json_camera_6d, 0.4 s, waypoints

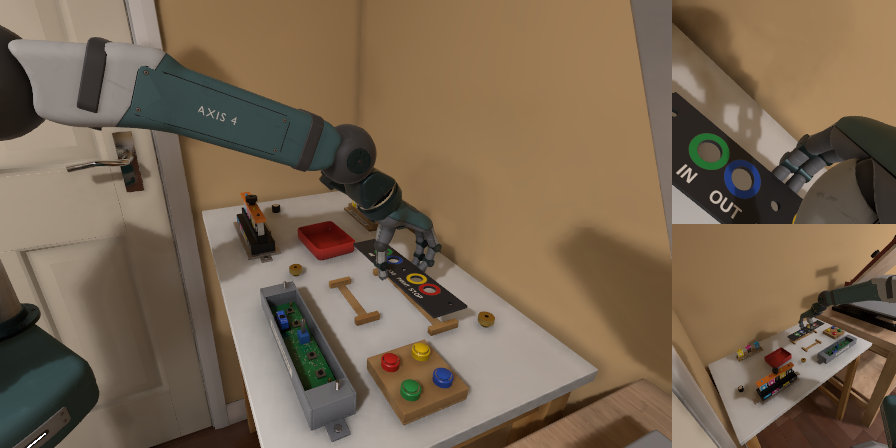R 111 72 623, 0 90 43, 92 -17 36, 53, tips 15 11 124, 24 79 126, 6 79 125. Base. Camera 1263, 0 -90 -43
{"arm": {"position": [0.111, 0.072, 0.623], "rotation": [-0.397, -0.395, 0.829, 0.918, -0.168, 0.360], "gripper": 0.053, "thumb": [0.015, 0.011, 0.124], "index": [0.024, 0.079, 0.126], "middle": [0.006, 0.079, 0.125]}, "base": [0.000, 0.000, 0.000]}

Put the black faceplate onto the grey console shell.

{"arm": {"position": [-0.027, 0.090, 0.565], "rotation": [-0.398, -0.395, 0.828, 0.917, -0.165, 0.362], "gripper": 0.039, "thumb": [0.016, 0.025, 0.123], "index": [0.023, 0.072, 0.125], "middle": [0.006, 0.073, 0.124]}, "base": [0.000, 0.000, 0.000]}
